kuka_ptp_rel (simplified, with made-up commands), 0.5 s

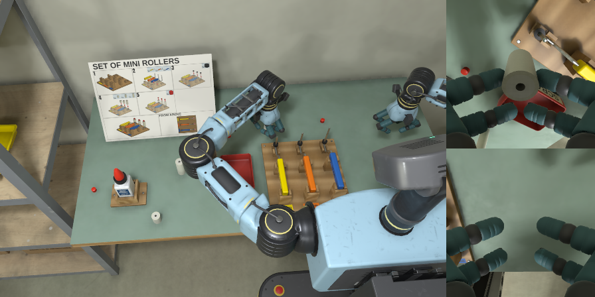R joints 94 54 -93 105 -87 90 -39, 468 -221 987, 0 0 -100, 0 -100 0, 28, tips 19 -22 109, 19 22 109, -19 22 109, -19 -22 109. L joints 86 44 -85 93 87 -92 84, 510 194 972, 0 0 -100, -82 -57 0, 22, tips 19 19 108, 19 -19 109, -19 -11 104, -19 11 104. Torso joints 707. Base. Camera -212 357 1992, 54 -2 -84, -7 -100 -2

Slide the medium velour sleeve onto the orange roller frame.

R: PTP_REL {A1 0.02, A2 -0.04, A3 0.00, A4 0.05, A5 0.00, A6 0.02, A7 0.09}
R: GRIP(28.2)
L: PTP_REL {A1 3.06, A2 -13.93, A3 0.09, A4 -4.56, A5 2.21, A6 -2.28, A7 5.90}
L: GRIP(7.4)
